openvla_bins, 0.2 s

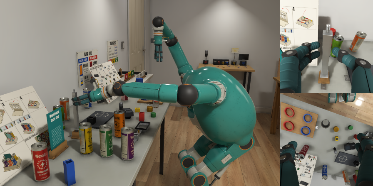R 118 -231 1589, 0 97 25, 10 25 -96, 126, tips 0 -75 146, 12 74 147, -12 74 147. L -303 34 1157, -92 23 32, 26 -25 93, 26, tips 0 21 144, 12 -21 146, -12 -21 146. Base. Camera 523, 0 -97 -25

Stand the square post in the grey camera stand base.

128 128 128 128 128 128 255 128 128 128 128 128 128 128 128 128 123 129 130 128 128 128 43 128 135 132 128 123 131 128 123 131 128 128 128
